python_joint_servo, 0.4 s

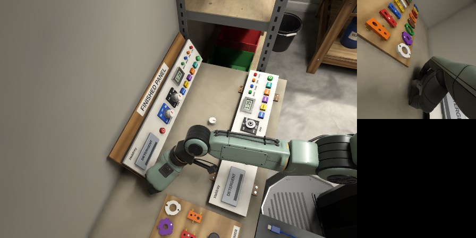R joints 12 18 74 25 -56 -74, 711 -69 858, 29 -28 -91, 69 72 0, 12, tips 22 34 128, 23 77 130, 8 52 88, -13 48 78. Torso joints 763. Camera 562 160 1646, 10 -51 -85, -99 -2 -10
arm.servo_j([0.214, 0.312, 1.290, 0.434, -0.969, -1.294])
arm.gripper.move(0.012)
arm.move_thumb(0.022, 0.034, 0.128)
arm.move_index(0.023, 0.077, 0.130)
arm.move_middle(0.008, 0.052, 0.088)
arm.move_ring(-0.013, 0.048, 0.078)
torso.move(0.763)

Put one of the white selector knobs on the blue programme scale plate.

arm.servo_j([0.214, 0.311, 1.309, 0.429, -0.985, -1.285])
arm.gripper.move(0.000)
arm.move_thumb(0.022, 0.041, 0.127)
arm.move_index(0.024, 0.070, 0.128)
arm.move_middle(0.008, 0.052, 0.082)
arm.move_ring(-0.013, 0.048, 0.073)
